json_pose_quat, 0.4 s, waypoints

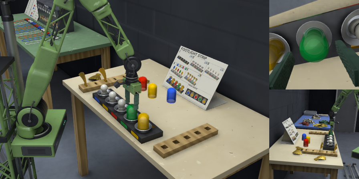R 569 56 123, 0 0 -100, -52 85 0, 76. Base. Camera 580 -1455 959, 0 90 -44, 100 0 0
{"arm": {"position": [0.569, 0.056, 0.123], "rotation": [0.001, 0.270, -0.963, 0.001], "gripper": 0.076}, "base": [0.000, 0.000, 0.000]}

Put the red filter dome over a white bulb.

{"arm": {"position": [0.569, 0.056, 0.157]}}
